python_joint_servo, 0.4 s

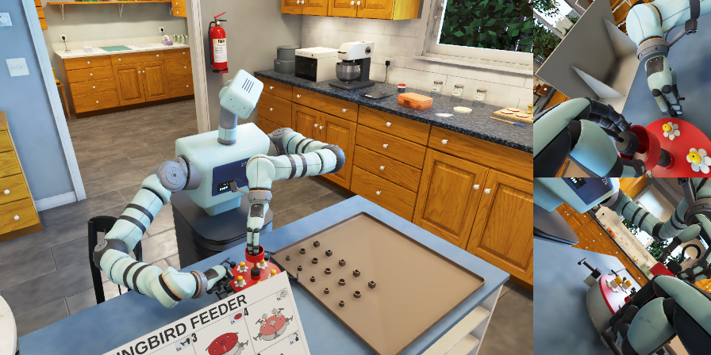R joints 46 62 -18 88 -86 106 73, 487 -246 41, -8 42 -91, -16 89 42, 0, tips 18 37 68, 15 40 104, 5 37 63. L joints 112 23 -65 89 96 -92 83, 495 -154 149, 0 1 -100, -80 61 1, 38, tips 12 -14 104, 20 -65 105, 6 -65 105. Torso joints 157. Base. Camera 1172 -575 752, -74 50 -45, 57 82 -1
right.servo_j([0.809, 1.091, -0.316, 1.540, -1.497, 1.851, 1.267])
right.gripper.move(0.000)
right.move_thumb(0.018, 0.037, 0.068)
right.move_index(0.015, 0.040, 0.104)
right.move_middle(0.005, 0.037, 0.063)
left.servo_j([1.950, 0.393, -1.136, 1.558, 1.674, -1.612, 1.447])
left.gripper.move(0.038)
left.move_thumb(0.012, -0.014, 0.104)
left.move_index(0.020, -0.065, 0.105)
left.move_middle(0.006, -0.065, 0.105)
torso.move(0.157)
base.move(0.000, 0.000, 0.000)

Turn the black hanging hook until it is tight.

right.servo_j([0.810, 1.090, -0.317, 1.540, -1.498, 1.850, 1.269])
right.move_thumb(0.018, 0.037, 0.067)
right.move_index(0.014, 0.041, 0.105)
left.servo_j([2.267, 0.219, -1.445, 1.332, 2.028, -1.969, 2.467])
left.gripper.move(0.039)
left.move_thumb(0.012, -0.013, 0.104)
left.move_index(0.021, -0.066, 0.105)
base.move(0.000, 0.000, 0.001)
